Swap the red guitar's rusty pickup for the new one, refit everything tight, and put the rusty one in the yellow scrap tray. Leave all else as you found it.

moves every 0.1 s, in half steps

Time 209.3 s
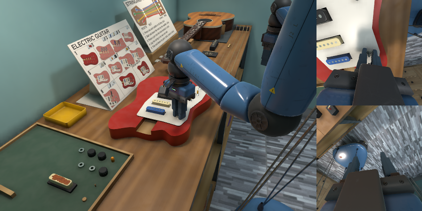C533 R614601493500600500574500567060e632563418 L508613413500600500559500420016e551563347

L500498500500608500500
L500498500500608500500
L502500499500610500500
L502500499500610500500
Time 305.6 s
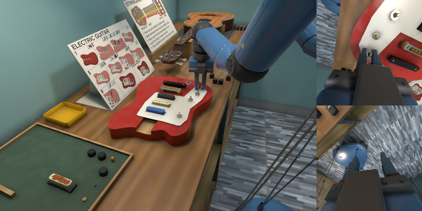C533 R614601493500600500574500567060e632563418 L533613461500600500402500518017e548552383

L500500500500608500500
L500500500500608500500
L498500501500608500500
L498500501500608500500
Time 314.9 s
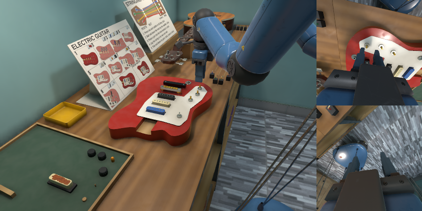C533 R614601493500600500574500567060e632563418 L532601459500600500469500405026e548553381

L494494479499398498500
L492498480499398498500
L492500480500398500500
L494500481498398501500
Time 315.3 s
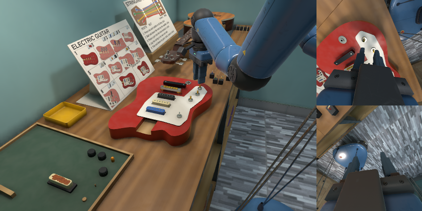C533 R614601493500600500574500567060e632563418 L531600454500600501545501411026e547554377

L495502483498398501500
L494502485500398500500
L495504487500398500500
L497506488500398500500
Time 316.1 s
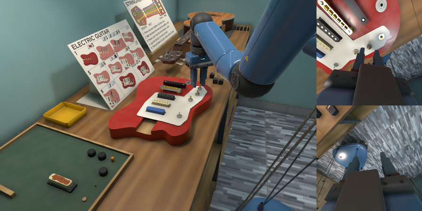C533 R614601493500600500574500567060e632563418 L529602449500600500593500537026e548556373

L500502500500466500500
L500502500500484500500
hold
hold
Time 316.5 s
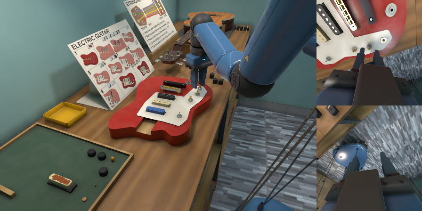C533 R614601493500600500574500567060e632563418 L529603449500600500586500552026e548556373

L500516500
L499532498
L499536498
L500532500
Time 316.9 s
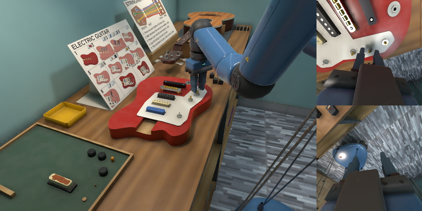C533 R614601493500600500574500567060e632563418 L529609449500600500586500551026e548557372

L502526499
L502520499
hold
hold
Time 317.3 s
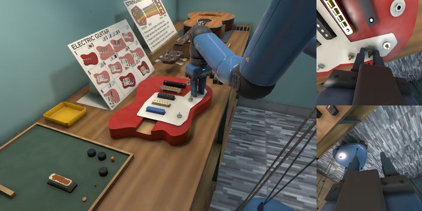C533 R614601493500600500574500567060e632563418 L529613449500600500586500551026e548557372

L499500498502500499473
hold
L500500500
hold
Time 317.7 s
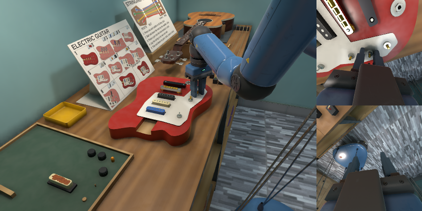C533 R614601493500600500574500567060e632563418 L529613449500600501586500551024e548557371

hold
hold
hold
hold
L499498498498544501500
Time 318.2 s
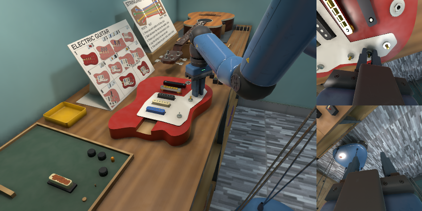C533 R614601493500600500574500567060e632563418 L529613449500600501586500551016e548557371

L499498498498588501500
L499500498500604500500
L498500501500598500500
L497500499500562500500
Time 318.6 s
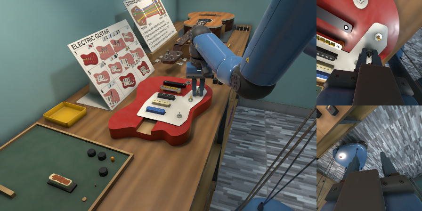C533 R614601493500600500574500567060e632563418 L529613449500600500599500483017e548557372

hold
hold
hold
L498500501501544502500
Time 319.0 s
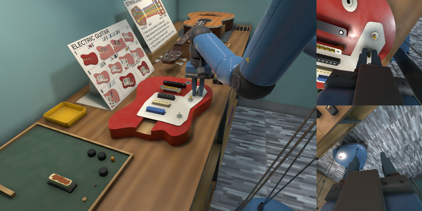C533 R614601493500600500574500567060e632563418 L529613449501600500596499474016e548557372

L498500501501580502500
L499498498500558500500
L499498498500522500500
hold
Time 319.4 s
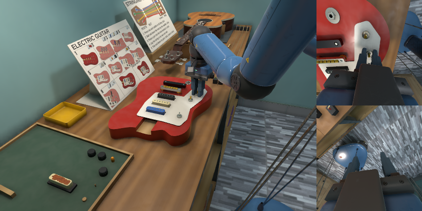C533 R614601493500600500574500567060e632563418 L529613449500600500579500439017e548557372

hold
L500498500500544500500
L500498500500582500500
L500500500500560500500
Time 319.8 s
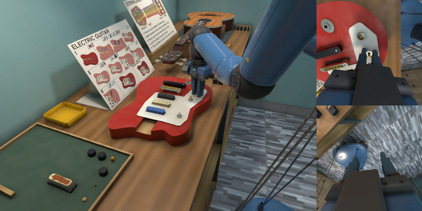C533 R614601493500600500574500567060e632563418 L529613449500600500556500417017e548557372

L500500500
hold
hold
L500500500500544500500
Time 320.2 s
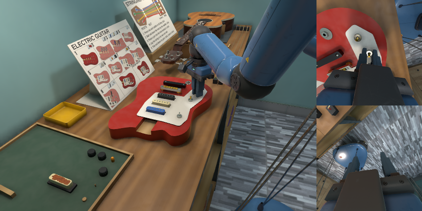C533 R614601493500600500574500567060e632563418 L529613449500600500549500413016e548557372

L500500500500582500500
L500500500500560500500
hold
hold
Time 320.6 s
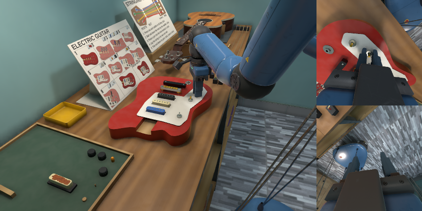C533 R614601493500600500574500567060e632563418 L529613449500600500511499401017e548557372

hold
L500500500502546499500
L500500500502582499500
L500500500500558500500
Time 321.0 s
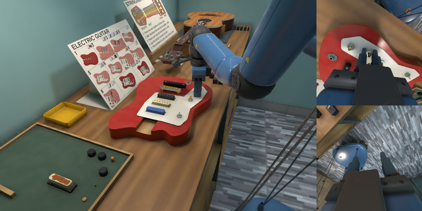C533 R614601493500600500574500567060e632563418 L529613449500600500488500401017e548557372

L502500499500520500500
hold
L499500498500500500500
hold
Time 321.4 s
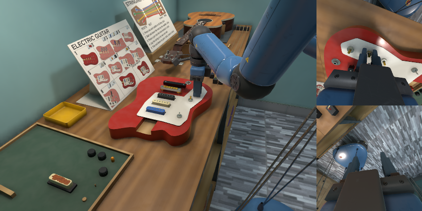C533 R614601493500600500574500567060e632563418 L529613449500600500471500404016e548557372

L499500498500506500500
L500500500500544500500
L502500499500576500500
L501498497500558500500
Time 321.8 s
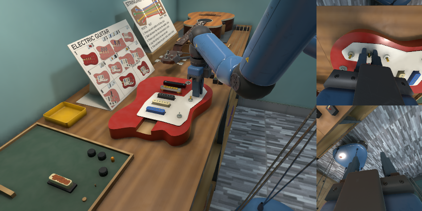C533 R614601493500600500574500567060e632563418 L529613449500600500440500420017e548557372

L499498498
hold
hold
L499498498501500502514
L499498498501500502510
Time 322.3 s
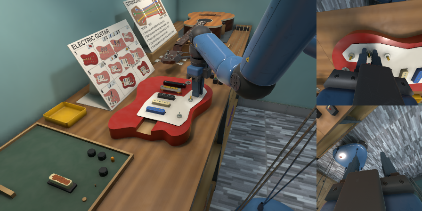C533 R614601493500600500574500567060e632563418 L529613449500600500436500423016e548557372

hold
hold
hold
L500500500
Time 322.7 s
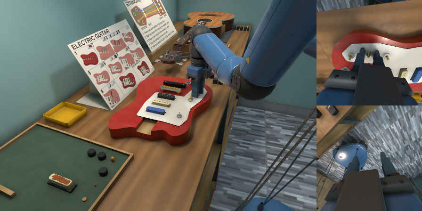C533 R614601493500600500574500567060e632563418 L529613449500600500436500423026e548557371

hold
hold
hold
hold
L500488500
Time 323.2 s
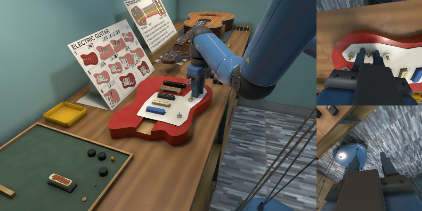C533 R614601493500600500574500567060e632563418 L529613449500600500436500423026e548557371

L500476500
L500466500
L496462495499500498509
L479466476500496500500
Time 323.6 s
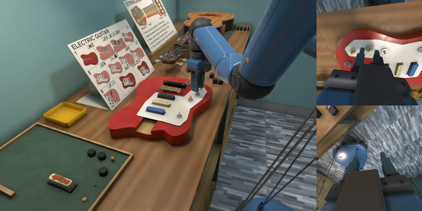C533 R614601493500600500574500567060e632563418 L528605448500600500437500423026e548557372

L457476453500488500500
L440486432500470500500
L428492419500448500500
L425496416498426501500
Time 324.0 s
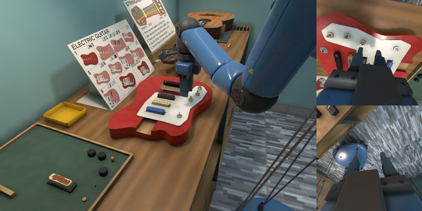C533 R614601493500600500574500567060e632563418 L514602433500600501463501407035e546560362

L423498417497410499500
L423500417500400500500
L425500416498396501500
L424500414498394501500
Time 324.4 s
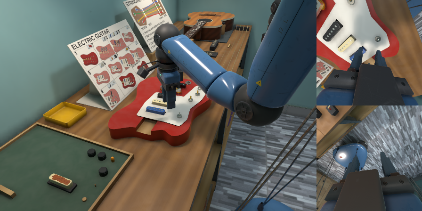C533 R614601493500600500574500567060e632563418 L497602414500600500537500407035e545562353

L422500415498394501500
L422502415498396501500
L423500417498396501500
L423500417498394501500
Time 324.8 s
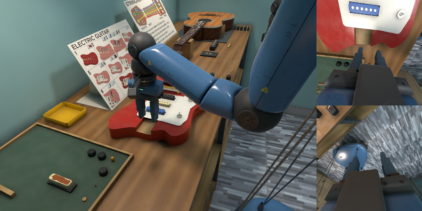C533 R614601493500600500574500567060e632563418 L480602396501600500593500463035e543562349

L423500417498394501500
L422502415498396501500
L422504415498396501500
L423510417498396501500
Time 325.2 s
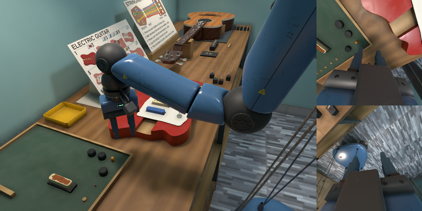C533 R614601493500600500574500567060e632563418 L463603377501600500591499540035e536561347

L425520418498398501500
L434538430499408503500
L447552444499422503500
L469550467498446501500
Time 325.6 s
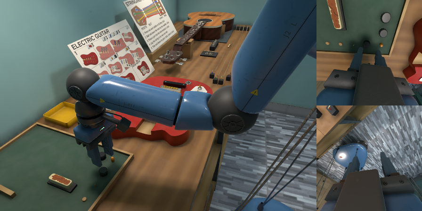C533 R614601493500600500574500567060e632563418 L451612363501600500549500587035e529559345

L487538488500468500500
L495522498501486502500
L498506501499496503500
hold
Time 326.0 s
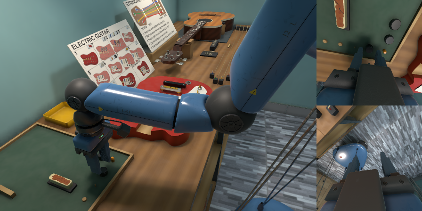C533 R614601493500600500574500567060e632563418 L450616362500600500539500592035e528559345

hold
L500518500
L500534500
L502534499
